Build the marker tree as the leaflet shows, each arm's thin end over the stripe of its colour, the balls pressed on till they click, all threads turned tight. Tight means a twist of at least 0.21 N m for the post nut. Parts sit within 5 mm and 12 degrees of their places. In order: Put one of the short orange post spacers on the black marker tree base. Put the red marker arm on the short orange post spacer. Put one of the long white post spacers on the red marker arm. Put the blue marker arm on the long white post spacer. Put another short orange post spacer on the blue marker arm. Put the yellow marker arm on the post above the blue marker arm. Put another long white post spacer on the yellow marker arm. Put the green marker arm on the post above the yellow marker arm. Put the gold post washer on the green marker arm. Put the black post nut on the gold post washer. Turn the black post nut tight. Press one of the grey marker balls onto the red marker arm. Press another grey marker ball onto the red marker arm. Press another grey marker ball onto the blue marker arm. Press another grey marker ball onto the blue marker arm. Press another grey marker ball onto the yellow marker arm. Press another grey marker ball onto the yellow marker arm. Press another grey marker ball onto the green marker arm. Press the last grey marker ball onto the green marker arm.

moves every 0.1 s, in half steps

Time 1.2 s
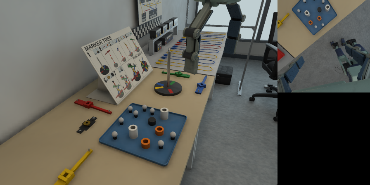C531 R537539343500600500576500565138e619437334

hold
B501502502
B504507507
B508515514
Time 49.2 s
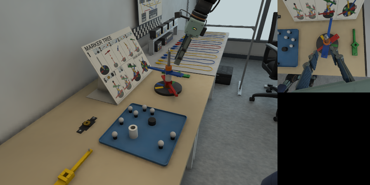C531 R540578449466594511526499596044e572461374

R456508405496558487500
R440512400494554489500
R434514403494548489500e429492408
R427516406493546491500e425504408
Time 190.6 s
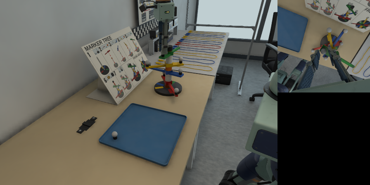C531 R522563448500600500482500598031e549453375

R498468498
R497456493500498502500
R489464482499494504500
R476486463497488508500
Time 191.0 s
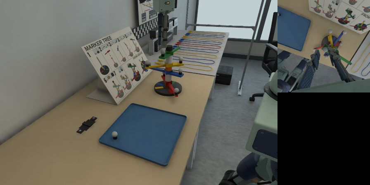C531 R520556445498600499479500598031e552449372

R459512442496480511500
R446532424495472515500
R440544410493470517500
R435554405493468519500
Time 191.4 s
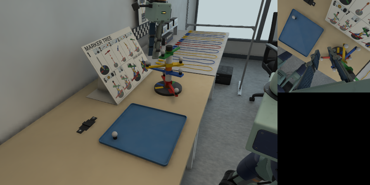C531 R509563428487599494460501591031e555447368

R435558405491468519500e490504498
R437560406489468518500e483510505
R437562408489468518500e479516515
R437564408489468516500
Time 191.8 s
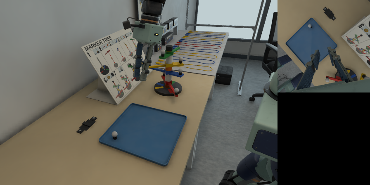C531 R495577407477596482438500579031e551449369

R439564408487470516500
R439568406485470516500
R442566415485472514500
R445566421488476512500
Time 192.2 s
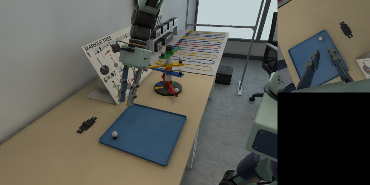C531 R482591387474590466422501563031e543457376

R456562438490482508500e457546525
R468556452495488505500
R479544470497494504500
R489530484
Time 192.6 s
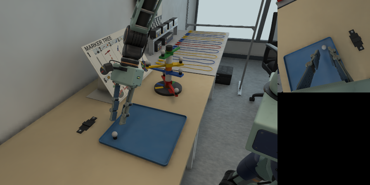C531 R476601378474588461418501557031e535466380

R495516495
R498506498
hold
hold
hold
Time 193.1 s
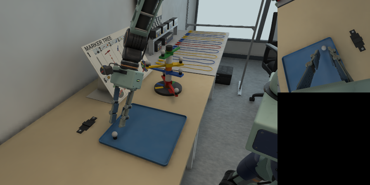C531 R475603377473588461418500557031e534467381

R497510495
R493522491
R490534486500502500500
R488538486
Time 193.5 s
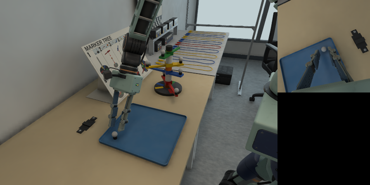C531 R474607376473588461418500557031e532470383

R490532486
R493520491500500500480
R497510495
hold
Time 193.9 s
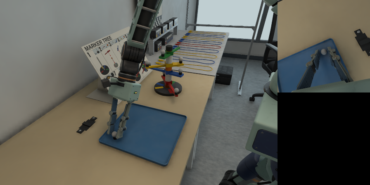C531 R472613373473588461418501557024e530474384

hold
hold
hold
hold
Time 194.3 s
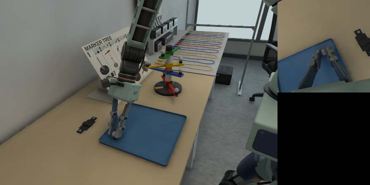C531 R472613373473588461418500558019e530474384

R500488500
R502474502
R512454514500504500500
R524438526500508500500e535452484
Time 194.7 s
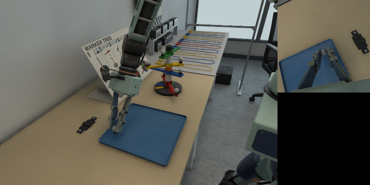C531 R474606375472588462420500559019e533470382

R542426548500516500500e551442485
R556422563498520500500e563440489
R564424574498522500500
R568428577498524498500
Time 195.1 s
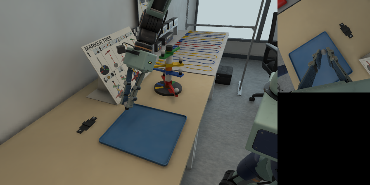C531 R486589389466588467430500571019e546457379

R569430579498526498500
R571432581498526500500
R571436583498524500500
R568438585500524498500
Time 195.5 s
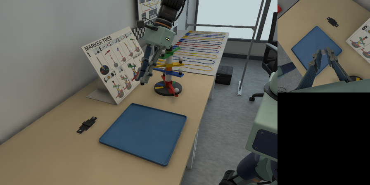C531 R500576405461588472443500582019e560448377

R570438587500526498500
R570442587498526500500
R568446589498526500500e527490499
R569450593500528500500e520494501
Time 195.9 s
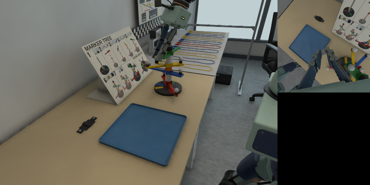C531 R517561427456588481463501593019e569444375

R567454595500528500500
R565458595500526500500
R564466598500526498500
R562476600500528498500
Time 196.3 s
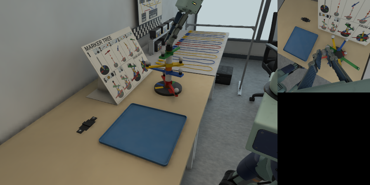C531 R531553448454588491483502599019e572445379

R561486606502528500500
R561496606502526500500
R554506599502524500500
R544518585502522500500
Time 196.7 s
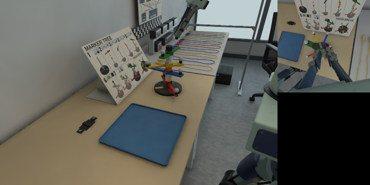C531 R543552471452588499502502600019e574451391

R530532562502518500500
R518538538502510498500
R507534516502504498500
R501524504
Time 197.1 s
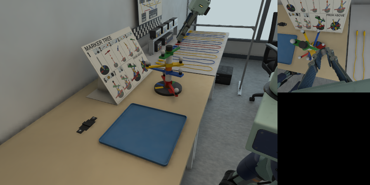C531 R547560478453588503508501600019e574456398

R500512500
hold
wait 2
R498502500
R498508500
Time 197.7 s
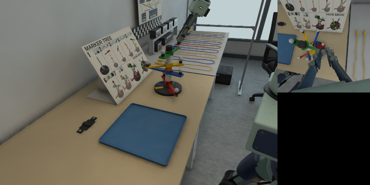C531 R547561478453588503508501600019e574457398

R498512498e491504503
R498512498
R498510500
R500512500
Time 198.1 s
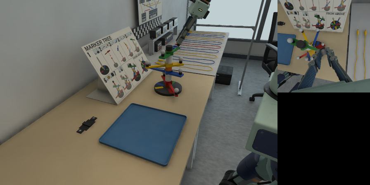C531 R546563478453588504508500600019e573458399

R500512500
R498510500
R498508500
R500510500
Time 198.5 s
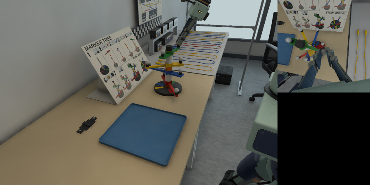C531 R546565478453588504508500600019e573458400

R500514500
R498516500
R498518498
R498502500
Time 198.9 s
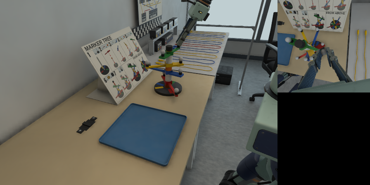C531 R546565478452588504508500600019e573458400

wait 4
R500502500
R498500498
R498498498
hold
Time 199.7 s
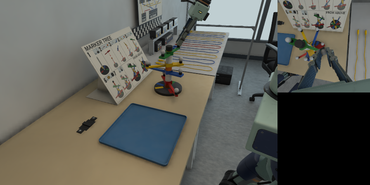C531 R546565478453588504508500600019e573458400

hold
R498498498498500500512
hold
hold
R502498502
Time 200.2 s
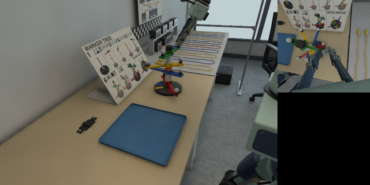C531 R546565477453588503508501600031e573458400

R504494503
R508486499
R516470499
R527450499
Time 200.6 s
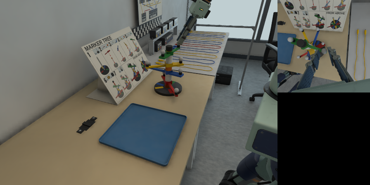C531 R547562477453588503508501600031e574457399

R532442505501500494500
R530444515498500486500
R523452528498500477540
R521464542497500473540
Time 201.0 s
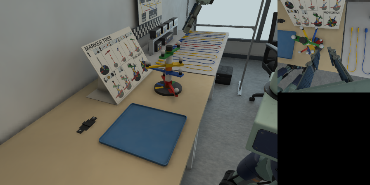C531 R554550480460591503509500600031e574455396

R522470550496500475540
R522476548497500483540
R521480540500500490500
R516486525
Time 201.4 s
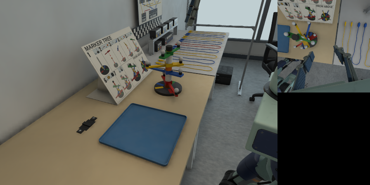C531 R559543491475597501509501600080e571462403

R508492512
R503498505
hold
hold
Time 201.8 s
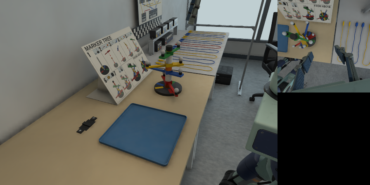C531 R560542492476597501509501600080e572463404

hold
hold
hold
hold
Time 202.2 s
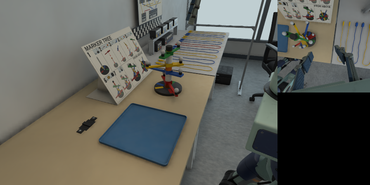C531 R560542492475597501509501600080e572463404

hold
hold
hold
hold
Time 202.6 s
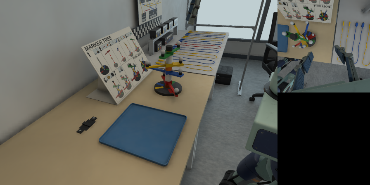C531 R560542492475597501509501600080e572463404

done
